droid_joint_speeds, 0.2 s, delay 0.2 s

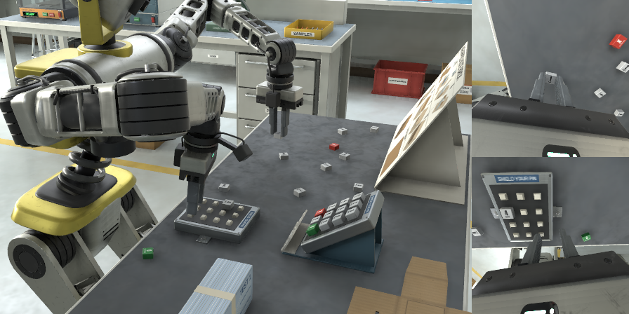R joints 106 21 -106 130 -77 72 -89, 241 -44 71, -13 -2 -99, 21 -98 0, 36. L joints 37 108 -50 131 -87 72 -72, 267 401 60, 0 0 -100, 98 -18 0, 20. Torso joints 355. Base. Camera 670 -878 588, -35 84 -41, 93 38 -1

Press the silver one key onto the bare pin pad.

[-0.09, 0.49, -0.25, 0.31, -0.08, 0.16, -0.62, 0.67, 0.61, -1.42, -0.14, 0.29, -0.35, 1.14, 0.16, 1.00, 0.004, 0.000, 0.000, 0.00]
